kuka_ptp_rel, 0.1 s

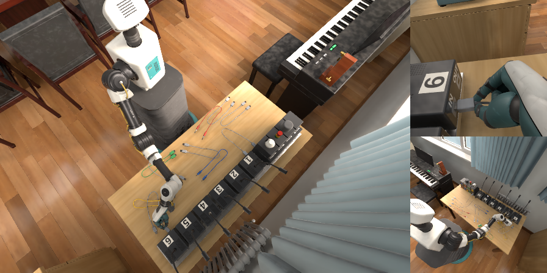R joints 34 22 52 -35 -64 135, 568 -581 50, 62 -32 -72, -46 -89 0, 0, tips 8 46 122, 15 61 127, 7 45 63, -10 42 57, -22 41 51. Torso joints 325. Base. Camera 687 -385 1199, -21 28 -94, 80 59 0

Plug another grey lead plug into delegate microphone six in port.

PTP_REL {A1 0.05, A2 -0.01, A3 -0.11, A4 -0.02, A5 0.05, A6 0.02}
GRIP(0.5)
